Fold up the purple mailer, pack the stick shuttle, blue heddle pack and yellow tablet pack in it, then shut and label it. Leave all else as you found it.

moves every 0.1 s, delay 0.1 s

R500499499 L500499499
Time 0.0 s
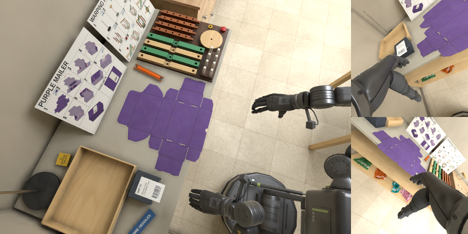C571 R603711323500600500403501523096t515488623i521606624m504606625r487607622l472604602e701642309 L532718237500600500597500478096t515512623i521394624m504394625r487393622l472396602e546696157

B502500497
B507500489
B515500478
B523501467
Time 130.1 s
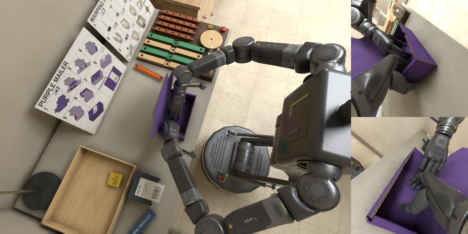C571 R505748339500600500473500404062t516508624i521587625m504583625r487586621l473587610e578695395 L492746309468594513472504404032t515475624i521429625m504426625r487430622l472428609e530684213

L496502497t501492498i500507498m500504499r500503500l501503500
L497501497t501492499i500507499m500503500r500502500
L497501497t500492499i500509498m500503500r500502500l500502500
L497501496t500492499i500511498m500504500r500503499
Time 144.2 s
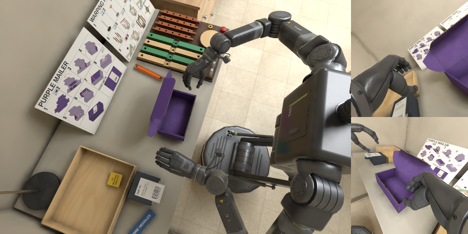C571 R523716360492584446404480482026t515527624i521567625m504568625r487568621l472570609e620686424 L492705276442577528569564467054t515488624i521419625m504419625r488418622l472417609e568697183

R501495513489515497500
R502495513489515497500
R502495513489514498500
R503496514489514498500e516492504
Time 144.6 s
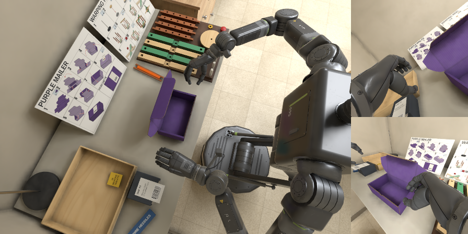C571 R523714366482575436402482507026t515527624i521567625m504568625r487568621l472570609e627684425 L492705276442577528569564467054t515488624i521419625m504419625r488418622l472417609e568697183

R503496515489514497500
R503496516489515497500
R503496516489515497500
R504497516489514497500
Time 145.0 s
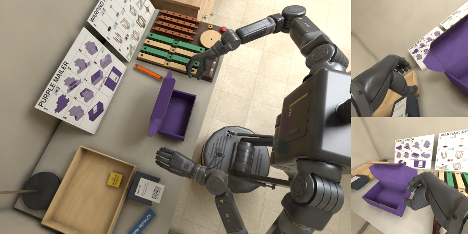C571 R524712372470564430405490531026t515527624i521567625m504568625r487568621l472570609e634682427 L492705276442577528569564467054t515488624i521419625m504419625r488418622l472417609e568697183

R504497517489514497500
R505498517489515497500
R504498514491512498500
R502499507496506499500
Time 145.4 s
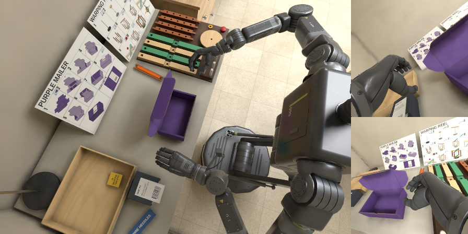C571 R525710379458555428413499550026t515527624i521567625m504568625r487568621l472570609e641681427 L492705276442577528569564467054t515488624i521419625m504419625r488418622l472417609e568697183

R500499502
hold
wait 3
R501499500 L500499499
L501499499
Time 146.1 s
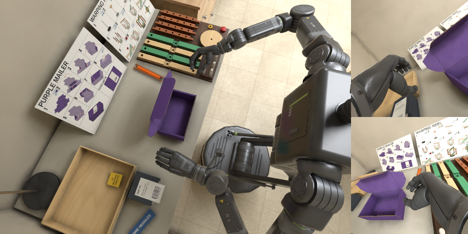C571 R525710380457555428414500551026t515527624i521567625m504568625r487568621l472570609e641681427 L492705276442577528569564467054t515488624i521419625m504419625r488418622l472417609e568697182

hold
hold
hold
L490503481497503495500
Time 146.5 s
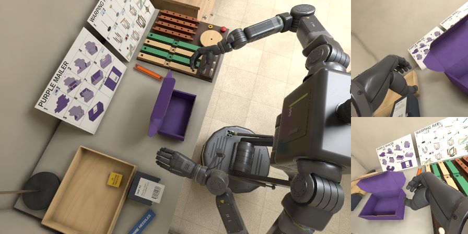C571 R526710380457555428414500551026t515527624i521567625m504568625r487568621l472570609e642681427 L493705276442577528569564467054t515488624i521419625m504419625r488418622l472417609e568697182

L481505462493505490500
L478505453492505489500
L479506453492505488500
L479505454493505488500
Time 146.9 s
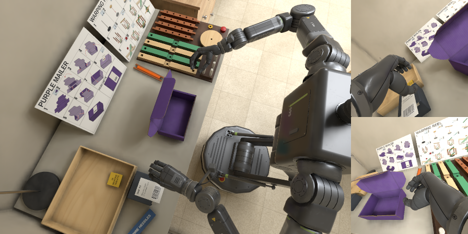C571 R526710379457555428414500551026t515527624i521567625m504568625r487568621l472570609e642681427 L485708258457587523575549455054t515488624i521419625m504419625r488418622l472417609e568671171

L479504457493505489500
L481505459493504490500
L482505460494504491500
L481505460493504490500
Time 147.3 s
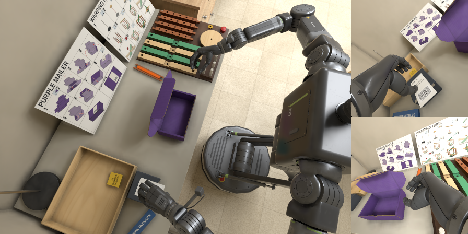C571 R525710380457555428414500551026t515527624i521567625m504568625r487568621l472570609e642681427 L477711239472595516578532446054t515488624i521419625m504419625r488418622l472417609e568659168

L480506458493505489500
L479507457493506489500
L479510457492506489500
L481518461492506489500
